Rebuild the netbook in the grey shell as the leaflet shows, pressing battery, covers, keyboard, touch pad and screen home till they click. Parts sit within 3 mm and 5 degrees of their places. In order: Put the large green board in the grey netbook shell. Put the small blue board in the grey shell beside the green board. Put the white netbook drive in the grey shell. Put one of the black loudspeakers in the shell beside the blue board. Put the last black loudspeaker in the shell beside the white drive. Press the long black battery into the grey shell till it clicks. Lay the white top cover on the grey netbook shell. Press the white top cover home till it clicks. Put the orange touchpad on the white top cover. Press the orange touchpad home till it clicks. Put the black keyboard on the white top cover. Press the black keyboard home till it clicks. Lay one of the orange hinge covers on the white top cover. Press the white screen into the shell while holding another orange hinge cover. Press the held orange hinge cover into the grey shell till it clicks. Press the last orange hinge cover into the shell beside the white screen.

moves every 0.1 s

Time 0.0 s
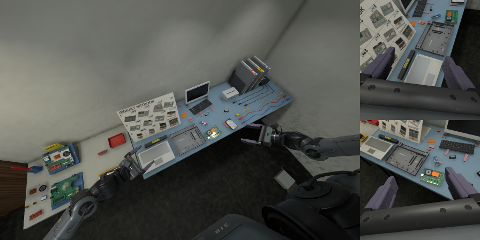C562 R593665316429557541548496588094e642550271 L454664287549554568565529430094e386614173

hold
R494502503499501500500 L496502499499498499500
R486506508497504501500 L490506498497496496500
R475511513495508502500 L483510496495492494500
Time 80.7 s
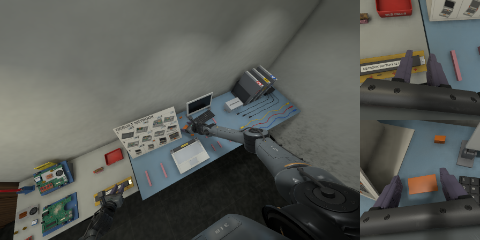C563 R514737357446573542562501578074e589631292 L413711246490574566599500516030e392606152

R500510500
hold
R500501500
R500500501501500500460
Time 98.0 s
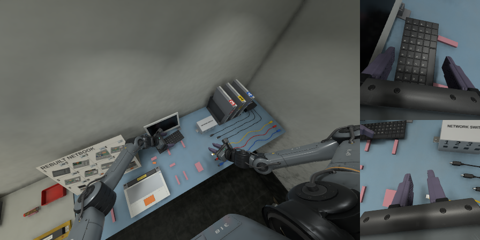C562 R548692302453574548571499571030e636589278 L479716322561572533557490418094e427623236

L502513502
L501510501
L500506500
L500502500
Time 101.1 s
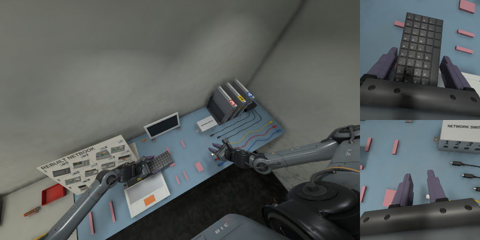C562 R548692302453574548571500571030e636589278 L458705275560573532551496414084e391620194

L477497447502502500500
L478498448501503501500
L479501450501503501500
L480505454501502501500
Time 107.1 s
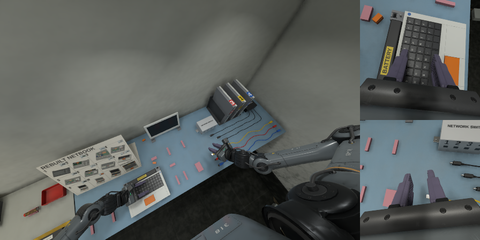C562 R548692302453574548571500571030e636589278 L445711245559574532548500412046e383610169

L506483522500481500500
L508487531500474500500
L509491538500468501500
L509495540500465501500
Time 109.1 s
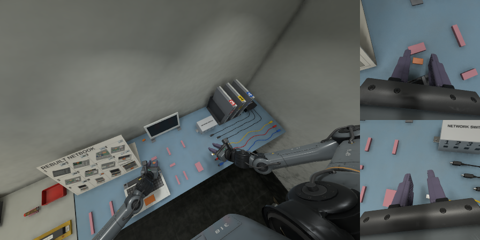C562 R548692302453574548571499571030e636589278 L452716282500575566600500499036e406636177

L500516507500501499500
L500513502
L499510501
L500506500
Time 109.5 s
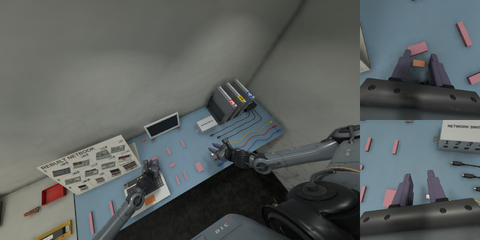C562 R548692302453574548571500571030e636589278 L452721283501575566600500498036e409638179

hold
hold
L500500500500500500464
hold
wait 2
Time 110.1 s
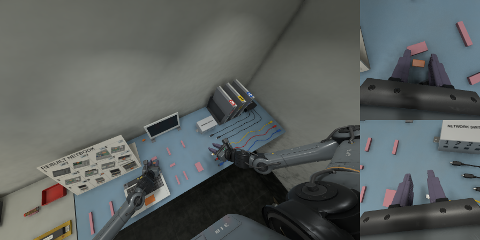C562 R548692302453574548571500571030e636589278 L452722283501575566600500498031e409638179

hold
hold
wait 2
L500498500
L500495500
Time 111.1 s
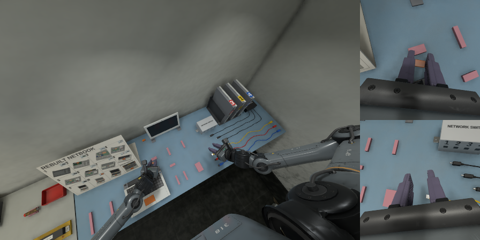C562 R548692302453574548571500571030e636589278 L451714281500575566600500500023e406636176

L488480458500491500500
L484486447500488500500
L482491441500486501500
L482492440500485501500
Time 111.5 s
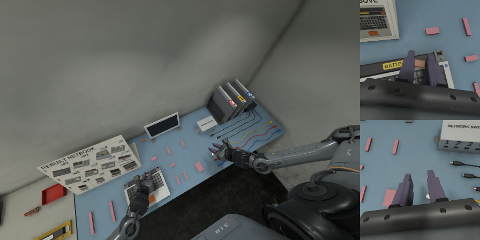C562 R548692302453574548571500571030e636589278 L445707260489575565599500517023e401629161

L482493439500486500500
L481494439500486500500
L481495440501486501500
L484499444500487501500
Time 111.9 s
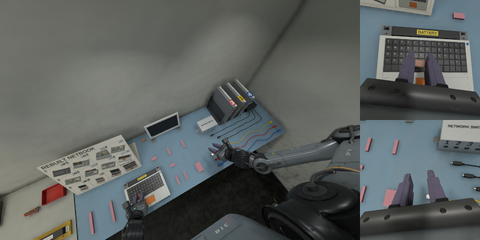C562 R548692302453574548571500571030e636589278 L437704233476575562593499537023e400621146

L488507458500490501500
L492513473500493501500
L496514488
L499512497500499500500
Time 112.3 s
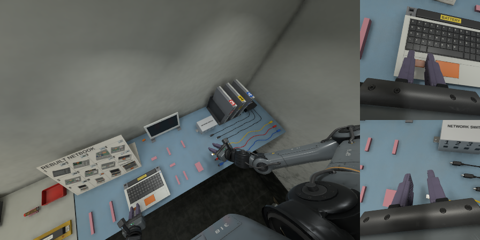C562 R548692302453574548571500571030e636589278 L434708219469575558588500547023e402620141

L500509500
L500506500
hold
L499501500
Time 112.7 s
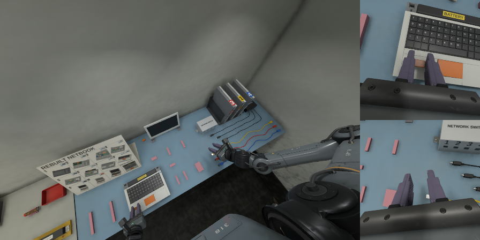C562 R548692302453574548571500571030e636589278 L434711219469575558588500547023e403621142

hold
hold
hold
L501502501
L501503501
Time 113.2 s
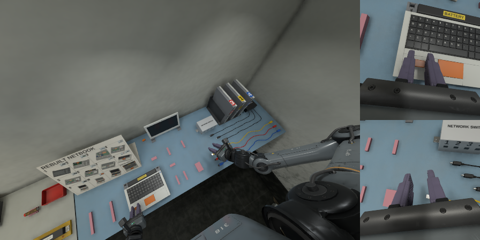C562 R548692302453574548571500571030e636589278 L433712220469575558588500547023e403621142

L501505501
L500506500
L500505500
L500504500
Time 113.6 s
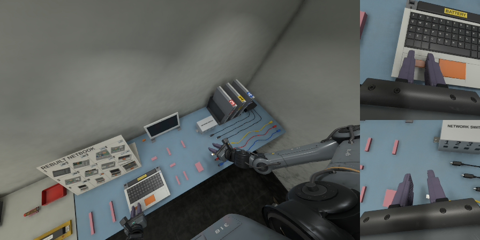C562 R548692302453574548571500571030e636589278 L434714220469575558588500547023e403622142

L500503500
hold
hold
L500500500500500500510
L500500500500500500506
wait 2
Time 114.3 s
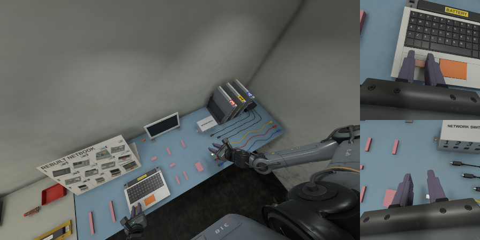C562 R548692302453574548571500571030e636589278 L433715220469575558588500547023e404623142

hold
hold
hold
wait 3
L500497500
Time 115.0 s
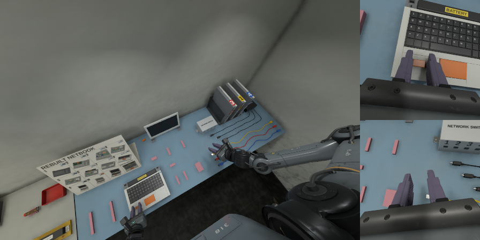C562 R548692302453574548571500571030e636589278 L433715220469575558588500547029e404623142

L500494500
L500489500
L500485502500500500507
L501478511501500501500
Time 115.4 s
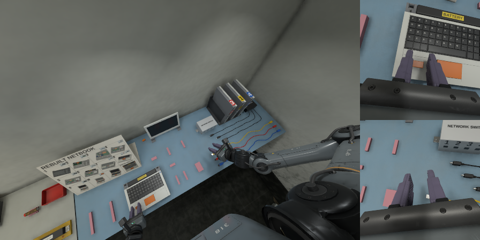C562 R548692302453574548571500571030e636589278 L434710220469575558588500547029e402621141

L502473523502499501500
L504478542503499502500
L504488557504499503500e513528526
L505495563505498502500
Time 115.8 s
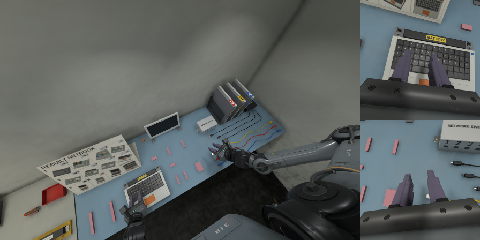C562 R548692302453574548571500571030e636589278 L435701237466571561588501548036e405628148

L505497564505498502500
L505498563505498503500
L505499562505498503500
L505499562505498503500
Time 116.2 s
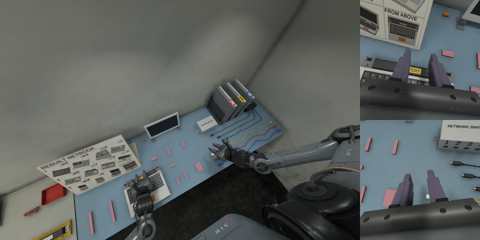C562 R548692302453574548571499571030e636589278 L437700266461565565586500551036e415640164

L504498563505499503500
L504498563504499502500
L502498562504498502500
L496498561505498503500
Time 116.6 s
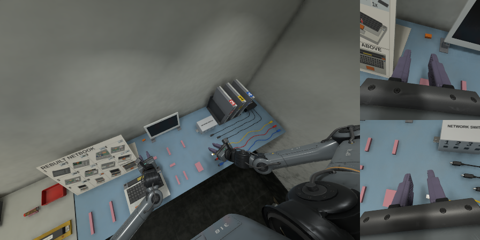C562 R548692302453574548571499571030e636589278 L438699294456559568584500554036e425646184

L489498560505498503500
L479501556505498503500
L473505549504499503500
L478514532503500502500
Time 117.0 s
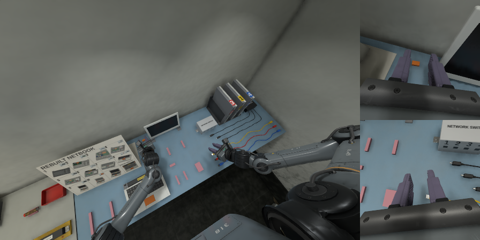C562 R548692302453574548571499571030e636589278 L430700319452551571583501556036e431645203

L487521516
L495521504501500500500
L499514500
L500509499
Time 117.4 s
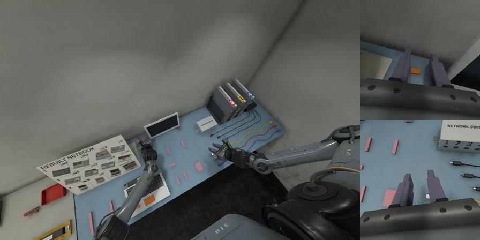C562 R548692302453574548571500571030e636589278 L427708324451550572583500556036e435645207

L500506500
L500503500
L500502500
hold
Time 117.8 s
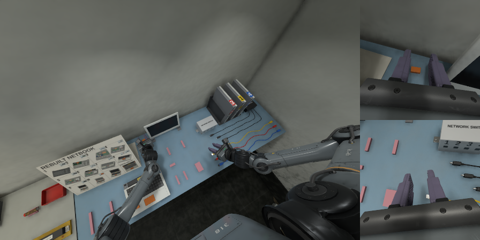C562 R548692302453574548571500571030e636589278 L427710324451550572583500556036e436645208

hold
hold
L499509499
L499519499
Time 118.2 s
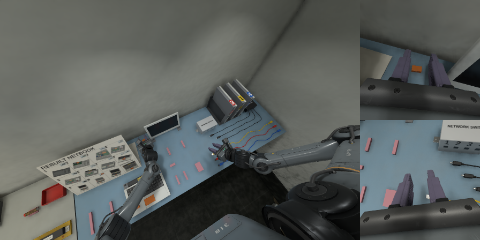C562 R548692302453574548571500571030e637589278 L426713323451550572583500556036e437645208

L500519499
L501514500
L500512500
L500509500
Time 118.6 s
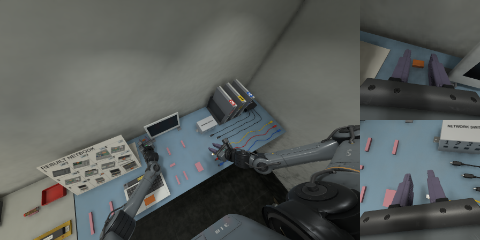C562 R548692302453574548571500571030e636589278 L426719323451550572583500556036e441644212

L499505500
hold
L500500500
L501500500499500500464
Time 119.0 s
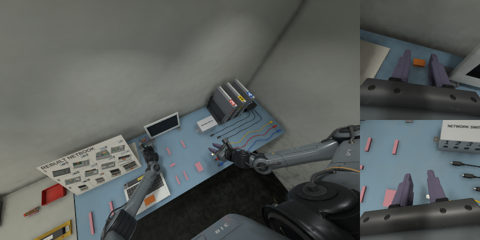C562 R548692302453574548571500571030e636589278 L426720323451550572583500556036e441644212

hold
hold
hold
hold
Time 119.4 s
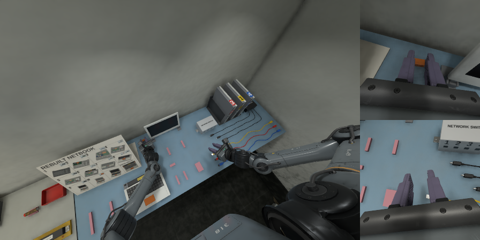C562 R548692302453574548571500571030e636589278 L426720323451550571583501556023e441644212

hold
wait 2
L499497500
L500494500
L500490500
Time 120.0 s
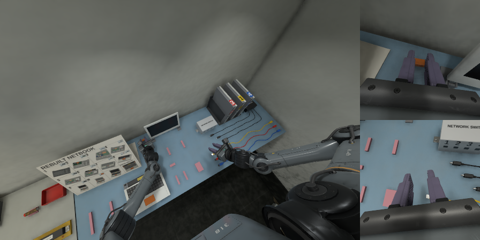C562 R548692302453574548571500571030e636589278 L426718323451550571583501556023e440644212

L501486498
L505478492500501499500
R497499501500499500524 L511473483499503499500
R486494506500494501500 L519476468497505498500
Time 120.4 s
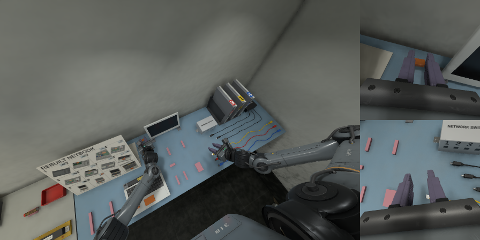C562 R548692302453574547570500571030e636589278 L429709319453551572584500554023e433645204

R472488512501489503500 L523483455495507497500
R459483518501484504500 L512487447495509497500
R449479522501479504500 L496489445494509497500
R444476524500477505500 L482490446494509498500
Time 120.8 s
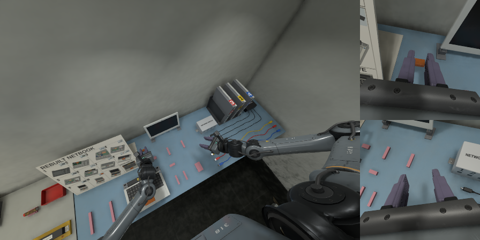C562 R530685310439571535551501586054e634589282 L434702297465559572590500544023e419644183

R444475524499477505500 L475490448495509498500
R445475524499477505500 L471491449495509497500
R445476523499477505500 L469491449494508498500
R445476523499477505500 L469490450494508498500
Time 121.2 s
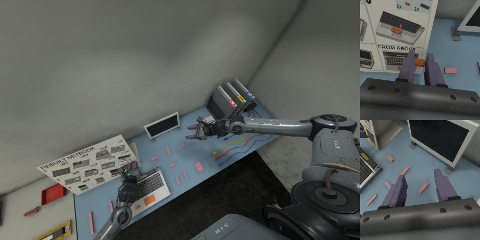C562 R505674320425565510518505598054e623596292 L422698274476566571595501532023e399628161

R447476523498477504500 L470490450494508498500
R447476523498477504500e445506536 L471491451494508498500
R447476523498477504500 L473492456495508498500
R448478523497477504500 L478494465496506499500
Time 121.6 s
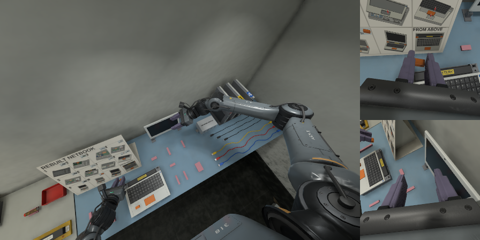C562 R482663330422560481482508598054e598599307 L410693253486573567598500520023e385603148

R451483521496478504500e420485530 L485495476497504500500
R462495517497483502500e426481521 L493498487
R474507513499489501500e440487511
R488515507499494501500
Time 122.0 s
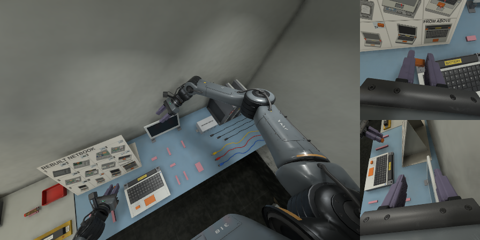C562 R464660338428555457456511589054e566593317 L406692246489574566599500516023e383594146

R497515503
R501512501
R501508500
R501504500
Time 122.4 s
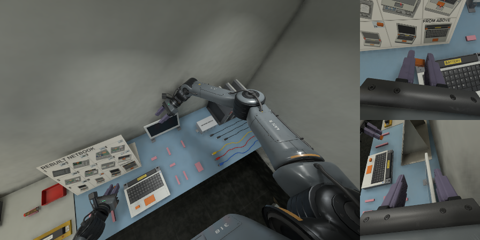C562 R463665338429554456454511588054e561594316 L406692246489574566599500516023e383594146

R500502500
hold
hold
hold
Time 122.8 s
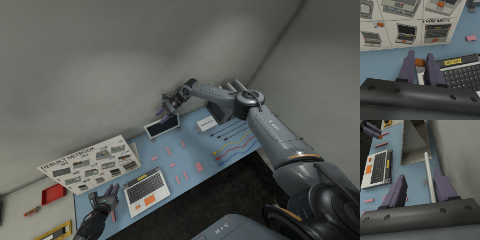C562 R463666338429554456454511588054e561594316 L406692246489574566599501516023e383594146

R501512501501501500500
R502524501502501500500
R501527499
R500524500
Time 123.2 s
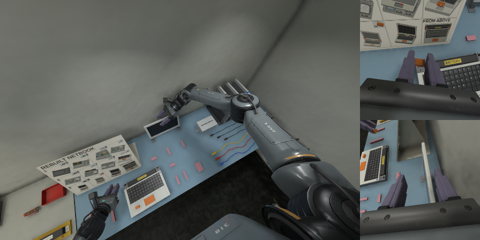C562 R464675338428555457455510589054e559598315 L406692246489574566599501516023e383594146

R500521501
R500518500
R500511499
R500507499500500500460
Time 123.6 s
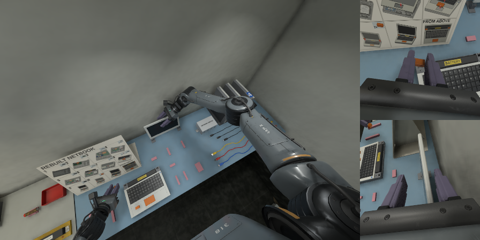C562 R463680339429557459455509589054e555600313 L406692246489574566599501516023e383594146

R501505497499500501460
R501504497498499502460
R500504497
R500504497498500502460
